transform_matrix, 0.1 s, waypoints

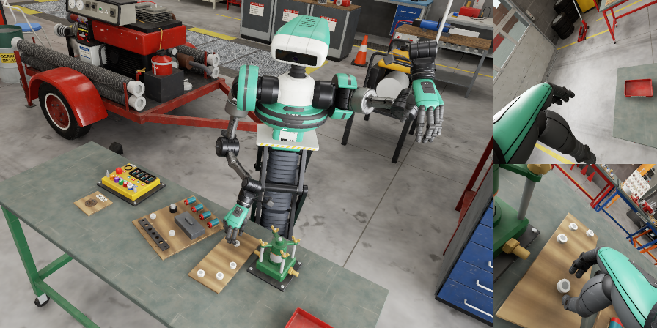R 439 -191 45, 0 0 -100, 86 -51 0, 38, tips 15 20 124, 24 73 125, 7 73 125, -10 41 66, -22 39 60. L 538 288 643, 0 0 -100, -99 -12 0, 96, tips 15 12 123, 21 -106 124, 4 -106 125, -13 -107 122, -28 -104 102. Base. Camera 1498 -176 1103, -83 0 -55, -5 100 7
right matrix: 0.508 0.861 -0.003 0.439 0.861 -0.508 -0.004 -0.191 -0.005 -0.001 -1.000 0.045; gripper: 0.038; thumb: 0.015 0.020 0.124; index: 0.024 0.073 0.125; middle: 0.007 0.073 0.125; ring: -0.010 0.041 0.066; little: -0.022 0.039 0.060
left matrix: 0.122 -0.993 -0.002 0.538 -0.993 -0.122 -0.001 0.288 0.001 0.002 -1.000 0.643; gripper: 0.096; thumb: 0.015 0.012 0.123; index: 0.021 -0.106 0.124; middle: 0.004 -0.106 0.125; ring: -0.013 -0.107 0.122; little: -0.028 -0.104 0.102
base: 0.000 0.000 0.000

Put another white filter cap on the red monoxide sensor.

right matrix: 0.517 0.856 0.002 0.439 0.856 -0.516 -0.007 -0.190 -0.005 0.006 -1.000 0.043; thumb: 0.015 0.019 0.124; middle: 0.007 0.074 0.125; ring: -0.010 0.041 0.065; little: -0.021 0.039 0.060
left matrix: 0.122 -0.993 -0.002 0.537 -0.993 -0.122 -0.001 0.288 0.001 0.002 -1.000 0.643
